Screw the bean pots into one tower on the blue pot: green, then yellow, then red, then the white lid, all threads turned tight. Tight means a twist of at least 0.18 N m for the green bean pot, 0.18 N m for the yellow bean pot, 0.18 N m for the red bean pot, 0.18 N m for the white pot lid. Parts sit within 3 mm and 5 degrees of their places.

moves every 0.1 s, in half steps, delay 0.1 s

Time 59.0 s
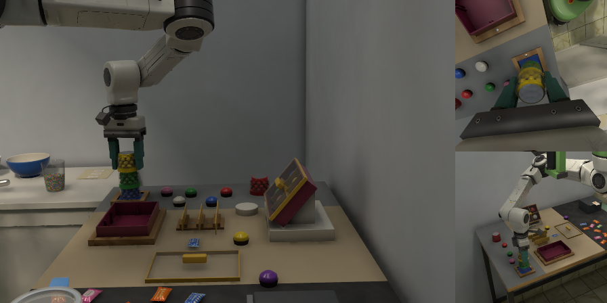C513 R435577554500600500404500529053e482485495

R498502500500612500500
R498502500500612500500
R498502500500612502500e497538484
R498502500500612502500
R498502502500612502500
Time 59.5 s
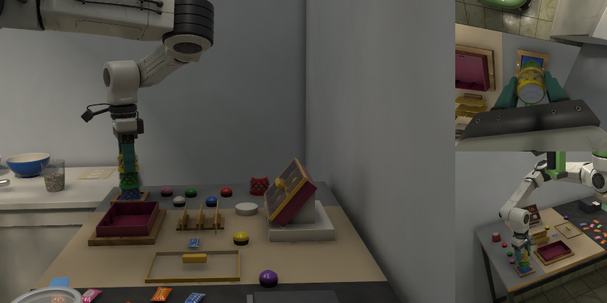C513 R435577554501600500476500597053e482492492

R498502502500612502500
R498502502500612502500
R498502500500612500500e493542482
R500502500500612500500
R500502500500612502500
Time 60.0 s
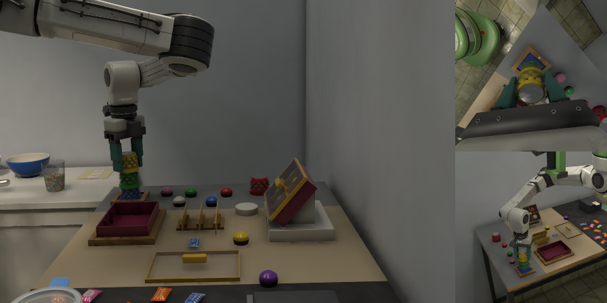C513 R435577554501600500572499570053e481501488

R500502502500612502500
R500502500500610500500e487544485
R500502500500610500500
R500502500500612502500
R500502500500612502500
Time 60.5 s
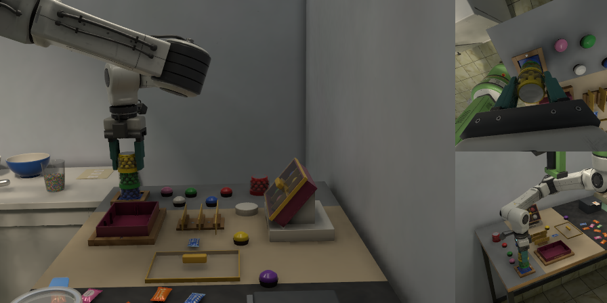C513 R435578554501600500597500475053e478512484

R500502500500612500500e477552483
R498502500502612500500
R500502500502612502500
R500502500500612502500
R498502500500612502500
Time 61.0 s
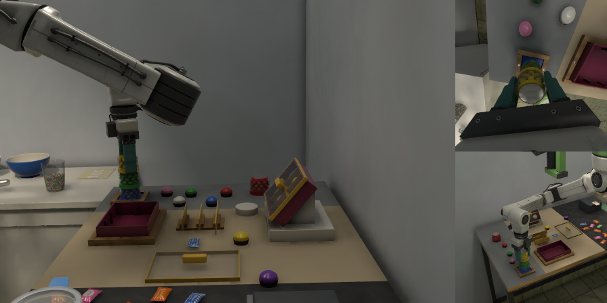C513 R435578554500600500527500404053e472525480

R498502500502612500500e476538491
R498502500502602500500e494510496
R498502500500586500500e502498498
R498502500500558500500
R500500500502526500500
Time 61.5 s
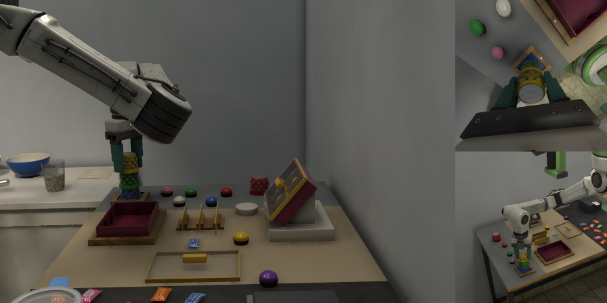C513 R435578554500600500437500422053e468531479

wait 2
R500500500500500500500
hold
R498500500500500500510
R498500500500500500509
hold
